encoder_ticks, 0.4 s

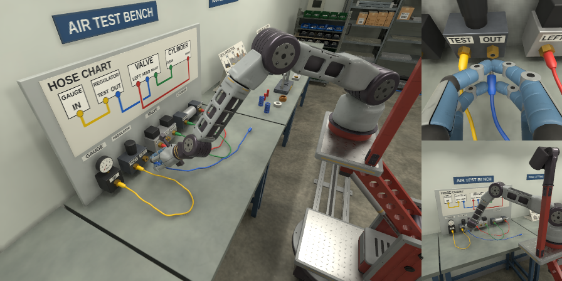R joints -43 66 82 72 -35 50, 858 435 929, 80 0 -59, 0 -100 0, 0, tips 19 -5 145, 18 4 145, -18 12 145, -18 -13 145. Torso joints 555. Camera 334 947 1556, 37 -71 -60, -88 -47 0
1559,2794,2981,2868,1648,2623,0,19,-5,145,18,4,145,-18,12,145,-18,-13,145,555

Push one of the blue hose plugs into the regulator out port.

1564,2800,2962,2891,1654,2595,0,19,19,129,18,-31,119,-18,-23,123,-18,22,124,555
